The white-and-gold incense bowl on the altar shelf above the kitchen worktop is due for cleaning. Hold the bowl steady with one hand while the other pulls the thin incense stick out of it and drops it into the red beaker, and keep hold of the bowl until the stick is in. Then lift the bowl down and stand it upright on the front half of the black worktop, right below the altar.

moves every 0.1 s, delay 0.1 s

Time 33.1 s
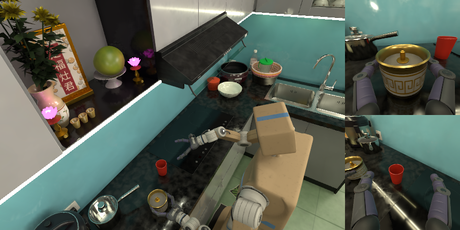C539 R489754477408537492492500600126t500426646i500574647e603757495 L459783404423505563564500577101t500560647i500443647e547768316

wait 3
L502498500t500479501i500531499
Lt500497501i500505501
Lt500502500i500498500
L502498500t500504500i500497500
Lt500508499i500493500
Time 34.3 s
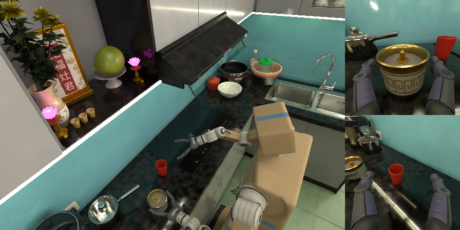C539 R489754478408537492492500600126t500426646i500574647e603757495 L460782404423505563563500577126t500574646i500426646e547768315

L530491476i500502501
L534490472
L533490473
L526491479
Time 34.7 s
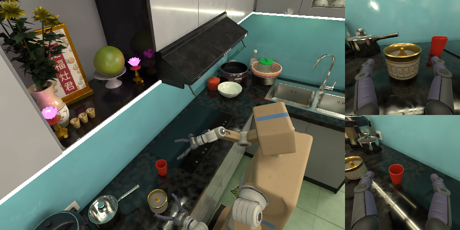C539 R489754477408537492491500600126t500426646i500574647e603757495 L470780395423505563564500577126t500575646i500426647e556763306

L517494487
L509496494
hold
hold
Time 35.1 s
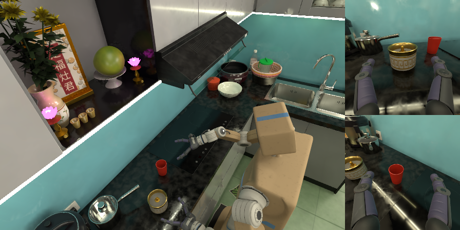C539 R489754478408537492492500600126t500426646i500574647e603757495 L478778389423505563564500577126t500575646i500426647e562759299

L501499500
hold
hold
hold
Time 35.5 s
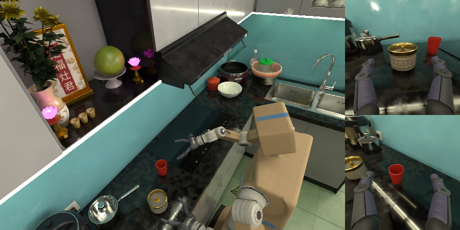C539 R489754477408537492492500600126t500426646i500574647e603757495 L478777389423505563563500577126t500575646i500426647e562759299

L501499500
hold
hold
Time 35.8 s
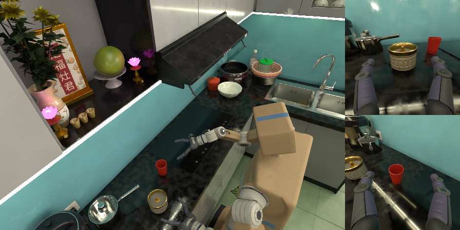C539 R489754477408537492492500600126t500426646i500574647e603757495 L478778389423505563563500577126t500575646i500426647e562759299

hold
hold
hold
hold
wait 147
done
